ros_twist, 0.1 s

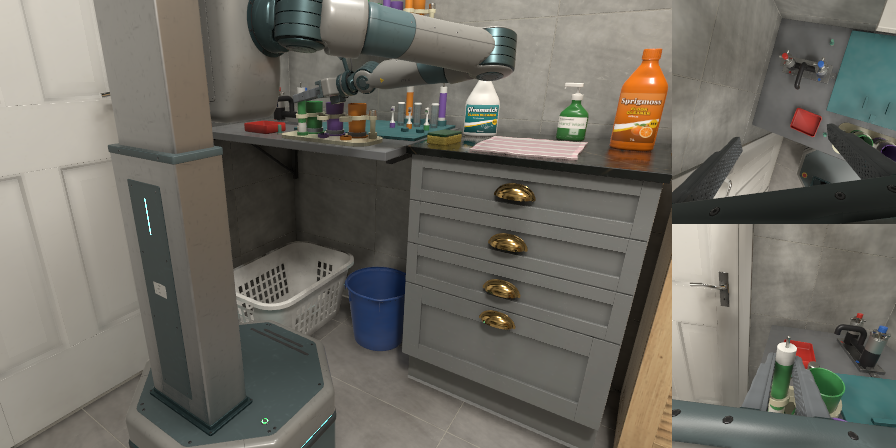R 418 64 998, 2 97 -24, 100 -2 -1, 25. L 497 262 1335, 7 31 -95, 42 -87 -25, 128. Base. Camera -654 -836 1093, 76 55 -35, 58 -81 -1

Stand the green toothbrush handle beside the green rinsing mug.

right_twist: {linear: {x: -0.002, y: 0.000, z: -0.018}, angular: {x: 0.00, y: 0.00, z: 0.00}}
right_gripper: {position: 0.020}
left_twist: {linear: {x: 0.000, y: 0.000, z: 0.000}, angular: {x: 0.00, y: 0.00, z: 0.00}}
left_gripper: {position: 0.128}
cmd_vel: {linear: {x: 0.000, y: 0.000}, angular: {z: 0.00}}
